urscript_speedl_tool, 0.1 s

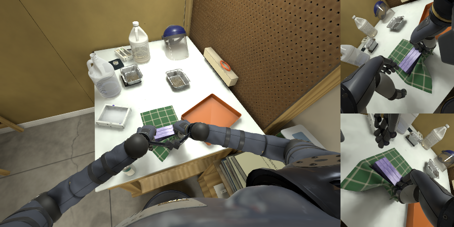R 45 667 323, 0 100 0, -58 0 82, 0, tips 19 50 120, 18 61 127, 4 47 122, -12 49 122, -27 51 109. L -84 602 265, 0 100 0, -5 0 -100, 60, tips 15 -9 124, 21 -84 125, 4 -84 125, -13 -85 122, -28 -87 110. Base. Head -15 55. Camera 1601, 0 82 57, 100 0 0

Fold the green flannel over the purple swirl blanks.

speedl(in_tool([0.000, 0.000, 0.000, 0.00, 0.00, 0.00]), a=5) # right
rq_move(255) # right
set_thumb([0.000, 0.000, 0.000]) # right
set_index([0.000, 0.000, 0.000]) # right
set_middle([0.000, 0.000, 0.000]) # right
set_ring([0.000, 0.000, 0.000]) # right
set_little([0.000, 0.000, 0.000]) # right
speedl(in_tool([0.031, 0.007, 0.031, 0.00, 0.00, 0.00]), a=5) # left
rq_move(102) # left
set_thumb([0.000, 0.000, 0.000]) # left
set_index([0.000, 0.000, 0.000]) # left
set_middle([0.000, 0.000, 0.000]) # left
set_ring([0.000, 0.000, 0.000]) # left
set_little([0.000, 0.000, 0.000]) # left
set_base([0.000, 0.000, 0.00])
set_head([0.00, 0.00])
